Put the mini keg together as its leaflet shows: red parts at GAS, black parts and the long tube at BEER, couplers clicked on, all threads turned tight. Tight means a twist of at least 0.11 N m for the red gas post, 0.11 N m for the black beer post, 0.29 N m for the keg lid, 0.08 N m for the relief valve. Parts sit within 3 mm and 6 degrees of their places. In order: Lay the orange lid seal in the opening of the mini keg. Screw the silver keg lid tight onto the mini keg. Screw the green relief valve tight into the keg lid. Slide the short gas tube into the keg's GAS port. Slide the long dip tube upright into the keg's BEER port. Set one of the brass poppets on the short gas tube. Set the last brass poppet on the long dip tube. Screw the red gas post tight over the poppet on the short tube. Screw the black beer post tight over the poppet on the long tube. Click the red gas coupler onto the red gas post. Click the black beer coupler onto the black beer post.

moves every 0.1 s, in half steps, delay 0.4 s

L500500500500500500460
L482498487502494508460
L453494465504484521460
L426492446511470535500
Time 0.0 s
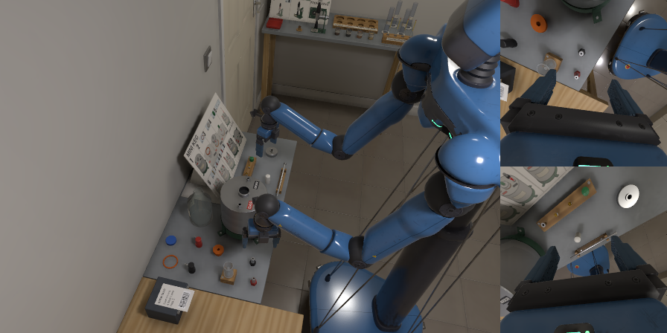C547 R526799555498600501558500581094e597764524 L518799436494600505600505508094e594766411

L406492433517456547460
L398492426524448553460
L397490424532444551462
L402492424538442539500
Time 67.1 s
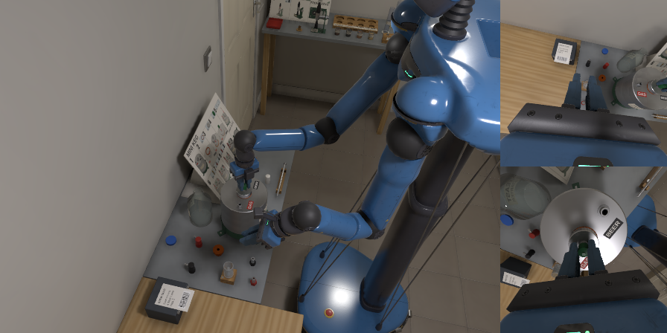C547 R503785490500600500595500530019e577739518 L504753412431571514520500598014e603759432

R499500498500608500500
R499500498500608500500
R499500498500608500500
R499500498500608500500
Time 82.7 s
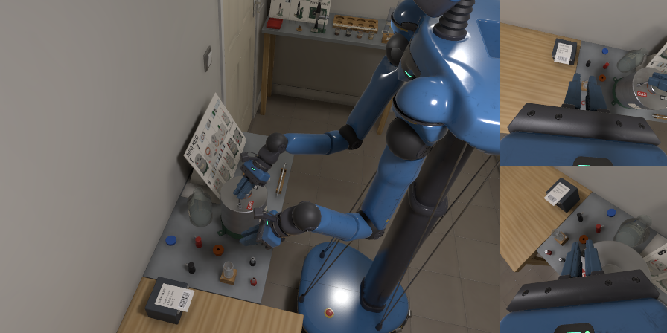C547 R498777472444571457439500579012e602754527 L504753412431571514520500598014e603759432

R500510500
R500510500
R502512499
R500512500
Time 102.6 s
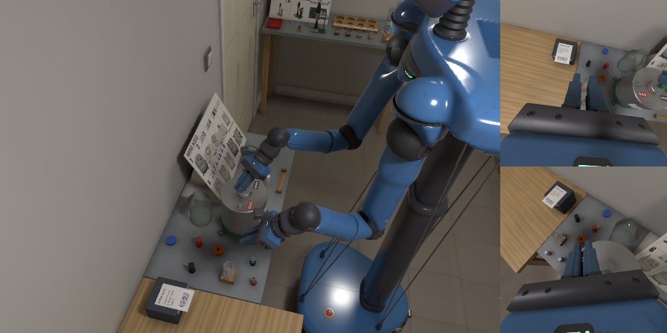C547 R498775472443571459441500581008e602754527 L504753412431571514520500598014e603759432

hold
R500500500
hold
R500500500
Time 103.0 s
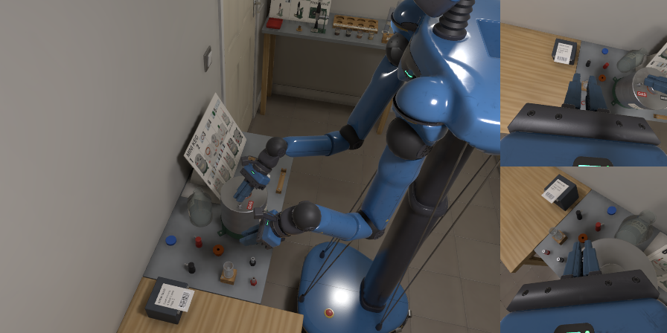C547 R498782472443570457439500580008e604754528 L504753412431571514520500598014e603759432

R500508500
R500514500
R500518500
R500516500
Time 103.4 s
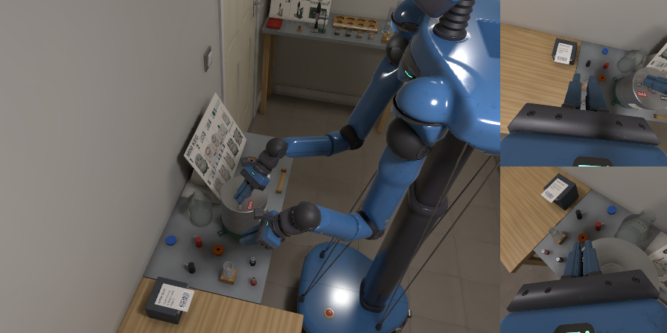C547 R498783472443570457440500580008e604754528 L504753412431571514520500598014e603759432

R503510500
hold
hold
R500500500
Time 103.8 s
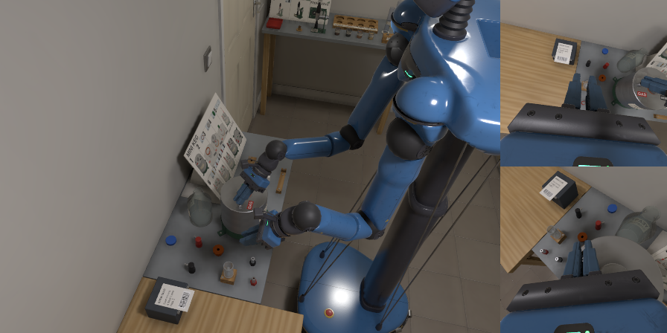C547 R498786472444571457440500580008e604754528 L504753412431571514520500598014e603759432

R500500500502500499516
hold
hold
hold
hold
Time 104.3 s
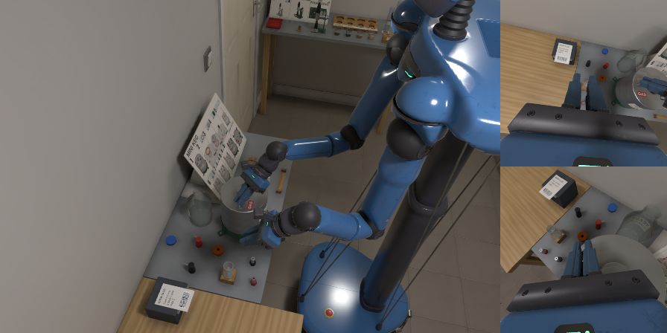C547 R498787472444571457440500580008e604754528 L504753412431571514520500598014e603759432

hold
R502470509500500500508
R501442522500502500500
R503434552500508500500
R507440584500512497500
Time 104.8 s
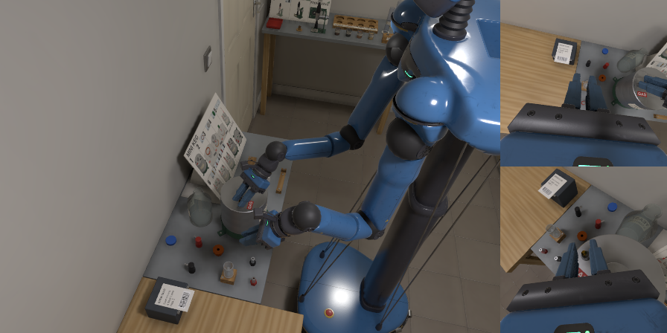C547 R498787472444571458440500580024e604754528 L504753412431571514520500598014e603759432

R509448600502514496500
R511456609502518496500
R511470613502520496500
R511484616502522496500
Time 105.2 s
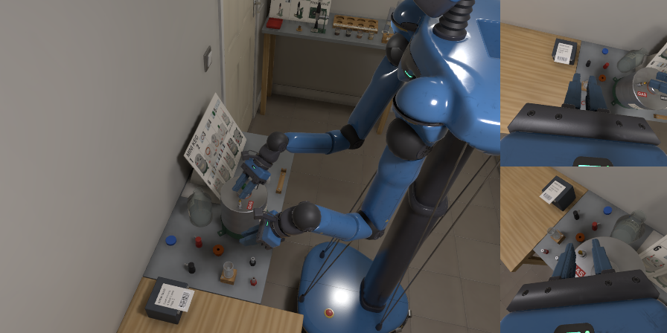C547 R499775480442571460443500582032e605755531 L504753412431571514520500598014e603759432

R511496616502524499500
R509506617502524499500
R511528613502524499500
R511546606502526499500
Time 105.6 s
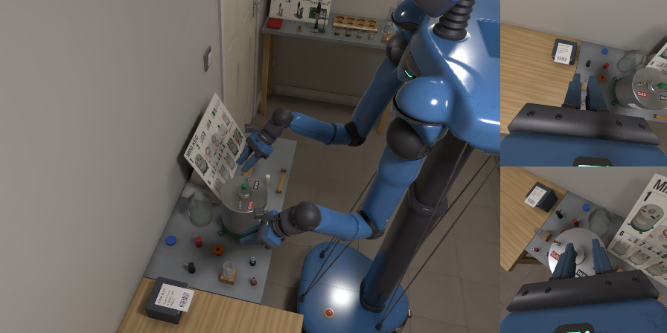C547 R501766505439573469454500589032e609756536 L504753412431571514520500598014e603759432

R510568595501526502500
R508584581501524502500
R505596568501524502500
R504600559501522504500
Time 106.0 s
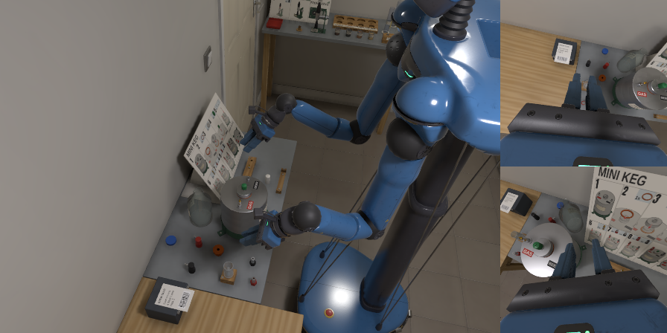C547 R503770530435574481471500596032e616758540 L504753412431571514520500598014e603759432

R506604552501520504500
R506602548500518503500
R505594541500516503500
R505580534500512503500
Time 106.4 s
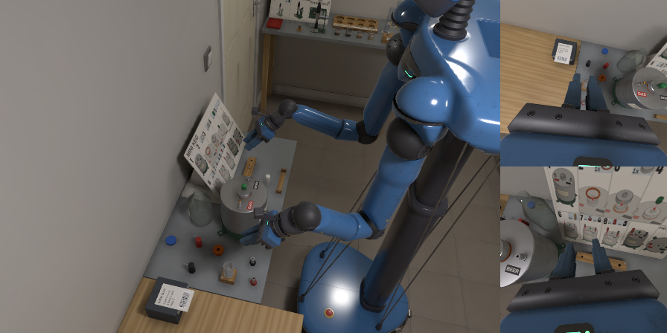C547 R504789547432573493489500599032e623758540 L504753412431571514520500598014e603759432

R505566524501508502500
R502552516
R500536507
R501520502
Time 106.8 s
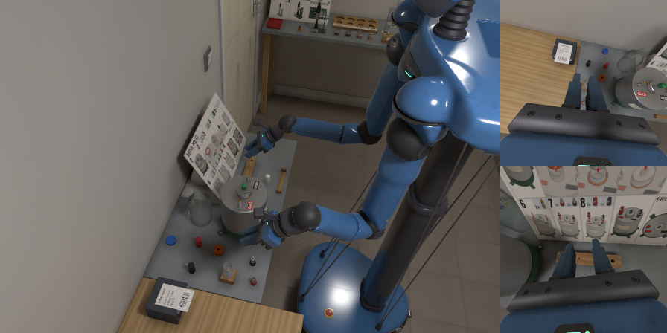C547 R505810557430571501502500600032e624759540 L504753412431571514520500598014e603759432

R503508500
R500502500
R500500500
hold
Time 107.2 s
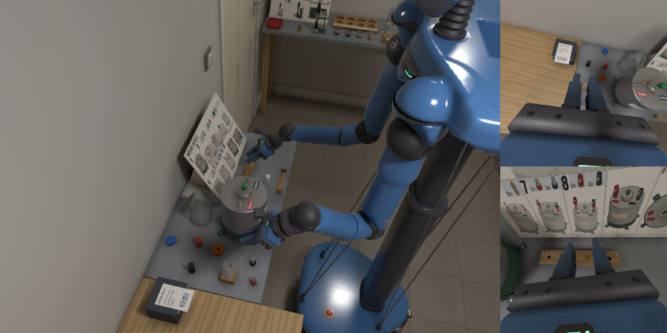C547 R506821560430571503504500600032e622758541 L504753412431571514520500598014e603759432

R500504500
R500526500
R500548500
R500548500
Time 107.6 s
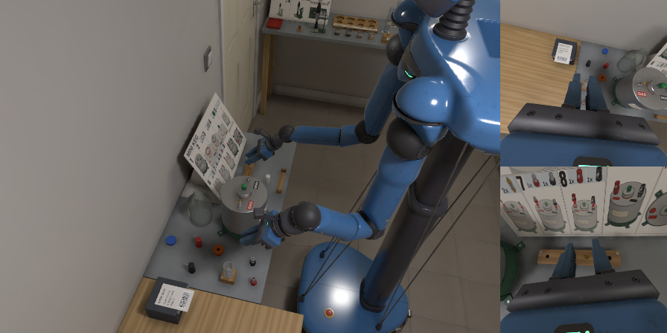C547 R506821560430571503504500600032e622758541 L504753412431571514520500598014e603759432

R500536500
R502518499
hold
hold
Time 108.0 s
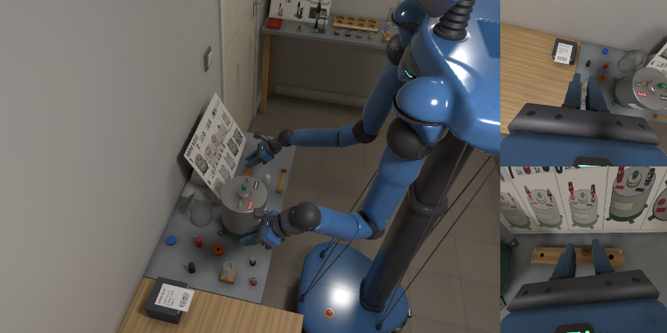C547 R506829560430571503504500600032e619758542 L504753412431571514520500598014e603759432

hold
R500500500500502500468
hold
hold
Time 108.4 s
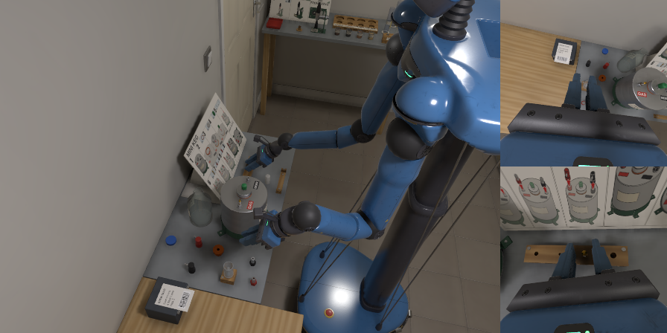C547 R506832560430571503504500600032e618758542 L504753412431571514520500598014e603759432

hold
hold
hold
hold
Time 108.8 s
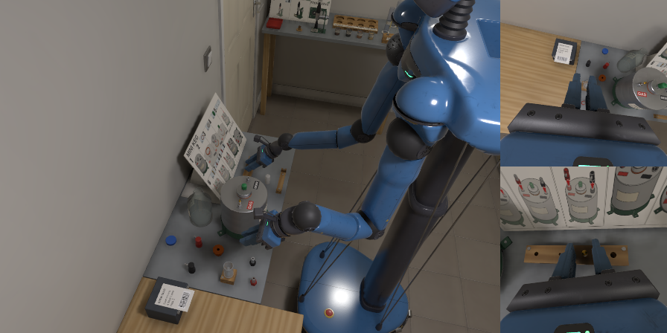C547 R506832560430571504505500600019e618758542 L504753412431571514520500598014e603759432

hold
R501478494500498500500
R499452486500496500500
R499430468500492500500
R500416456500486497500
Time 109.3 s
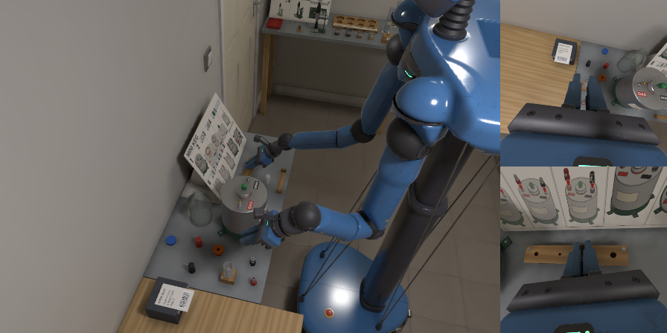C547 R506832560430571504505500600008e618758542 L504753412431571514520500598014e603759432

R498408447500482497500
R497406442499478498500
R498406440499476498500
R497404438499474498500
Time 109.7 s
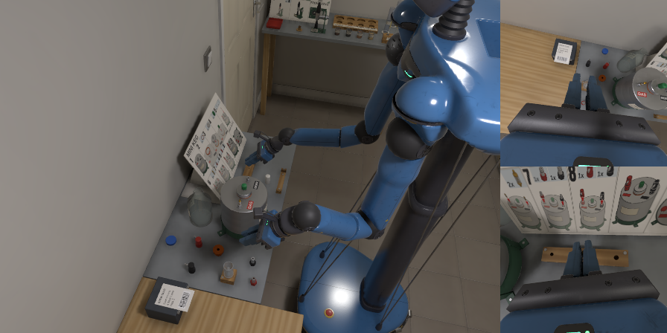C547 R506818554430572499499499600008e624758540 L504753412431571514520500598014e603759432

R498408430499472498500
R498416422500472500500
R496430411498474501500
R497448401497476502500
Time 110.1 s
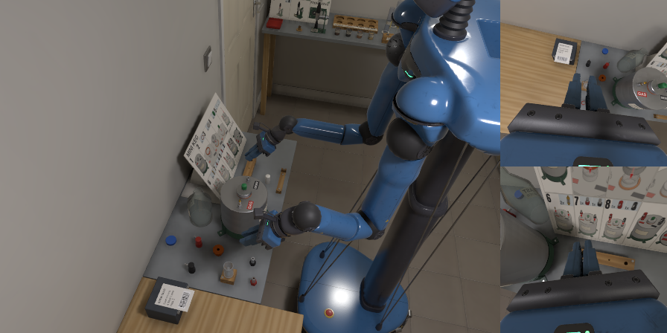C547 R506796541432573487481500598008e625759540 L504753412431571514520500598014e603759432

R496472404498480501500
R497492415498486501500
R497502432498490501500
R498506450500492503500
